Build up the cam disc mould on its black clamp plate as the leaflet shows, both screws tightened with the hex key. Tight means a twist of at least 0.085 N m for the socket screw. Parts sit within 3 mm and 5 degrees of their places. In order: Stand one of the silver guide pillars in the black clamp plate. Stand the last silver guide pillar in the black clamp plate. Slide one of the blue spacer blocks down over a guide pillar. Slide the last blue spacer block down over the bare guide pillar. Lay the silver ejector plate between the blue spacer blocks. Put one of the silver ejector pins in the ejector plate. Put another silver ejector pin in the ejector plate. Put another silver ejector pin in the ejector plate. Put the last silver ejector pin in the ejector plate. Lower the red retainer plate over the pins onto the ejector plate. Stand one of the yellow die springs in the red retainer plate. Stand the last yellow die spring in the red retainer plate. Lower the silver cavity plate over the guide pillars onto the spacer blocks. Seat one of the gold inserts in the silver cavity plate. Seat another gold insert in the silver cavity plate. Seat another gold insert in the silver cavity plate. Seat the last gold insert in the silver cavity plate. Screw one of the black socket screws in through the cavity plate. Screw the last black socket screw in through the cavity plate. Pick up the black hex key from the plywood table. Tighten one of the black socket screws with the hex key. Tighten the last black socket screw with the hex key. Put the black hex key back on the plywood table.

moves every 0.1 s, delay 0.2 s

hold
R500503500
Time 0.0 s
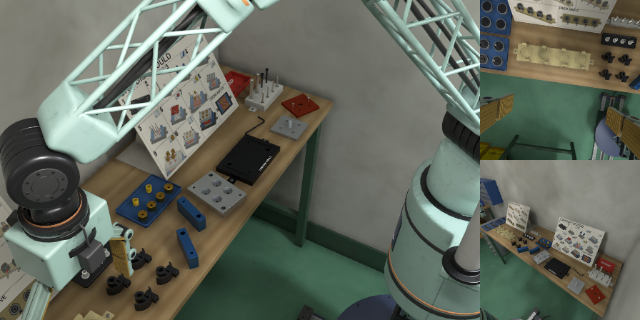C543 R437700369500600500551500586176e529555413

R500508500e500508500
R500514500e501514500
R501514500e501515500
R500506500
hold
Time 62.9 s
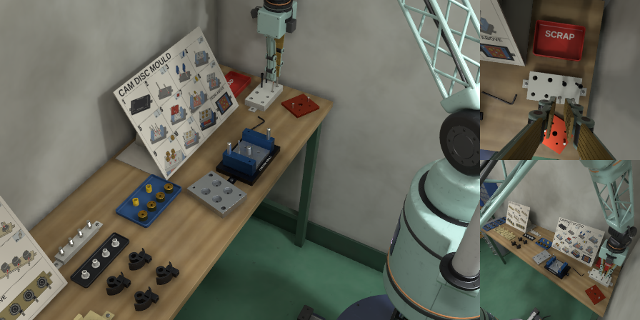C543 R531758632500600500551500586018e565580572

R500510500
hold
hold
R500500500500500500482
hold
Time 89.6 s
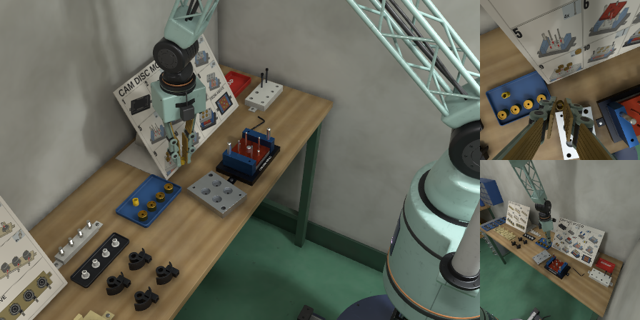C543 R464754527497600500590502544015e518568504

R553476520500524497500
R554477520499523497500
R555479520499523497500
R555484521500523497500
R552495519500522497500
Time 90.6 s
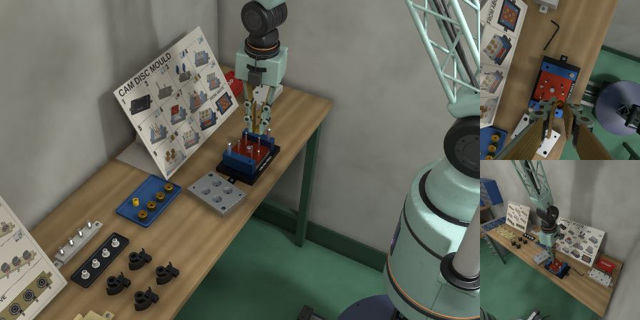C543 R515745546498600499593501463015e551549518

R500522499501506500500
R500512500501502500500
hold
hold
hold
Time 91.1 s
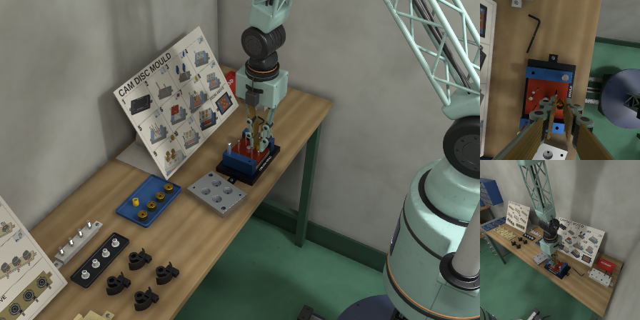C543 R516759546500600500586500449015e540560527

R499503500
R499507501
R500507501
R500505500
hold
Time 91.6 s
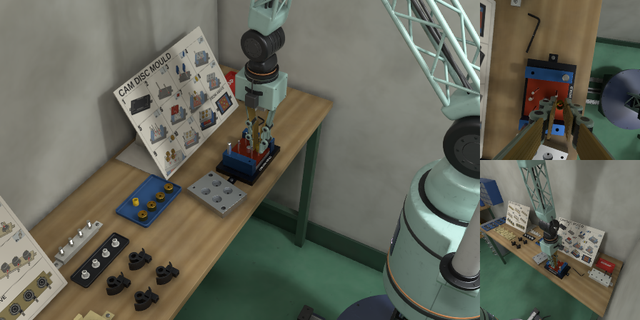C543 R516761546500600500586500449015e539562528

hold
hold
R500503500
R500507500
R500508500
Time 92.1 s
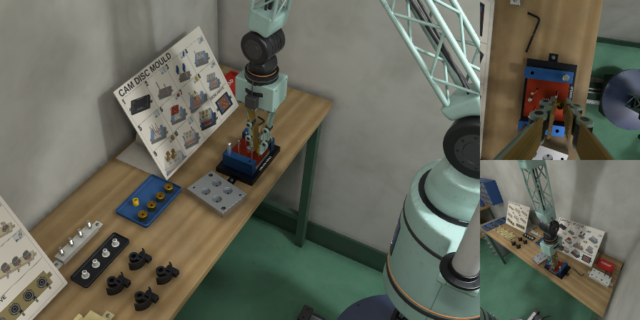C543 R516762546500600500586500449015e538562528

R500506500500500500510
R500503500500500501508
hold
hold
hold
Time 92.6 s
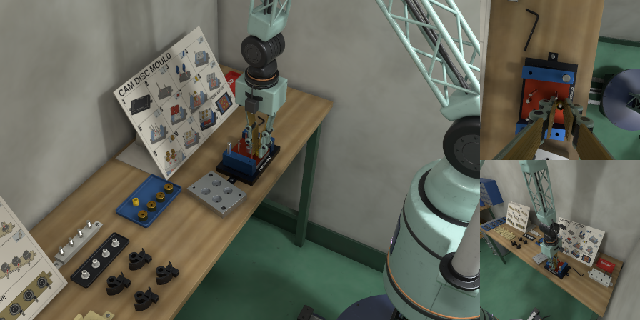C543 R516765546499600500586500449025e537565530

hold
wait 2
R500491500
R500480500
R499467499500498500500
R493463497500494499506
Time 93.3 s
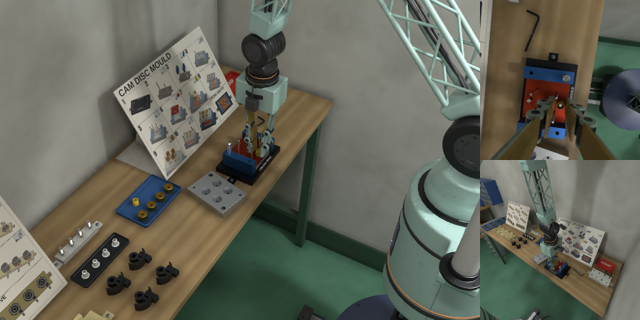C543 R515762546499600500586500449024e537564530

R477468488500487499500
R459479480500480499500
R446491474500475499500
R441498472500473500500
R440504470499473501500
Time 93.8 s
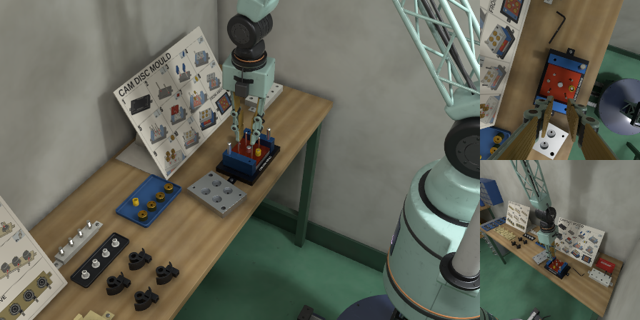C543 R504747540500600501595500469030e543553517

R440506470499473501500
R440509471499473501500
R440511470499472502500
R441513471499472502500
R441514471499473502500
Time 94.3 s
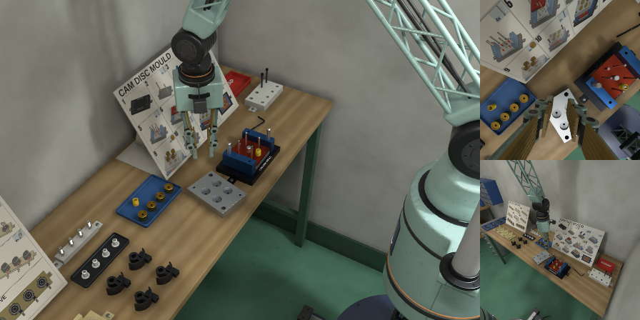C543 R470750524502600501597498524030e522563501

R441516471499473502500
R442518471499473503500
R445522472499474503500
R449525475499475503500
R464524482499481503500
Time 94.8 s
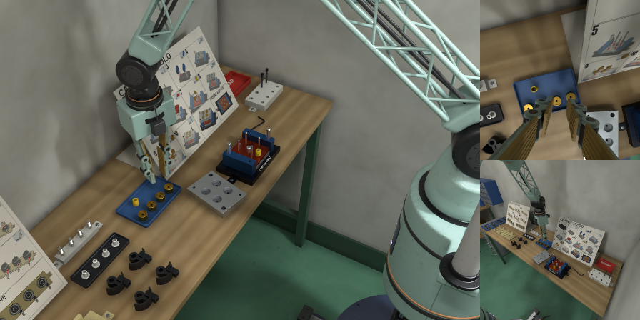C543 R440758509502600501574497567030e505578491

R481520491499489503500
R493512497
R498505499499499503500
hold
R500500500
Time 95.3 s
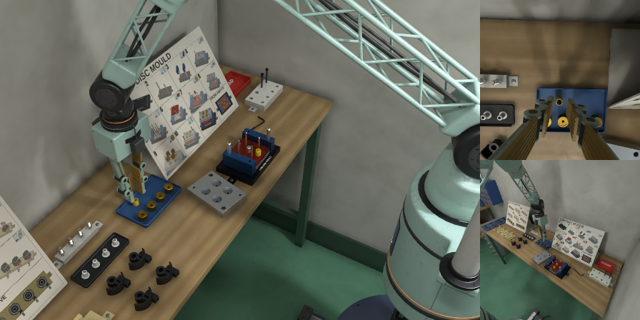C543 R429766504501600501560499580030e497587489

hold
hold
R499507500
R499515499
R500519499
R500515500
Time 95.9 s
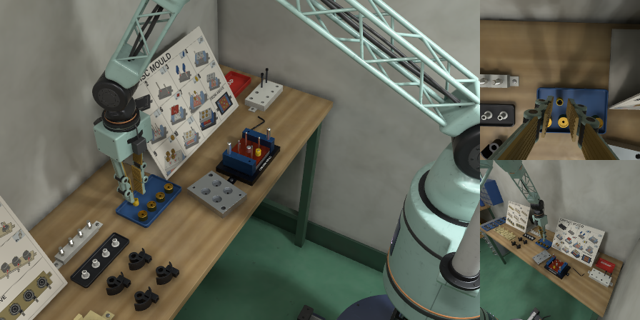C543 R429768504500600500560500580030e496589489

R499508500
hold
hold
R501499500500500500479
R501501500
